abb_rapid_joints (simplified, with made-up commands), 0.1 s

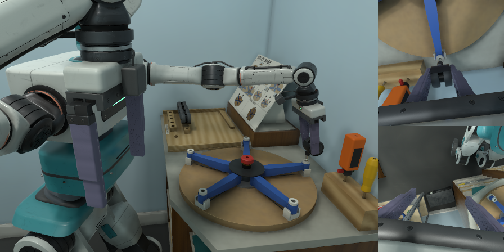R joints 149 70 -108 115 -54 115 -129, 300 -330 1122, 0 0 -100, 0 100 0, 128. L joints 86 17 -68 36 62 -88 37, 700 263 911, 23 8 -97, -34 94 -1, 47. Torso joints 314. Base. Camera 481 -667 1350, -20 90 -39, 98 22 0
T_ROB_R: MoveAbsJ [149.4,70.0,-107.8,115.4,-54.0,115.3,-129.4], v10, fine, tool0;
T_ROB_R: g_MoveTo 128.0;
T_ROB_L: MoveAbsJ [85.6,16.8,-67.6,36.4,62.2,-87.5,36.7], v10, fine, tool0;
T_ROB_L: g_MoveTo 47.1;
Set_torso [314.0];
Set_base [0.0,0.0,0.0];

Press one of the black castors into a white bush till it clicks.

T_ROB_L: MoveAbsJ [85.0,16.9,-67.5,36.7,62.0,-87.1,36.9], v40, fine, tool0;
T_ROB_L: g_MoveTo 37.5;
Set_base [-0.1,-0.1,0.0];
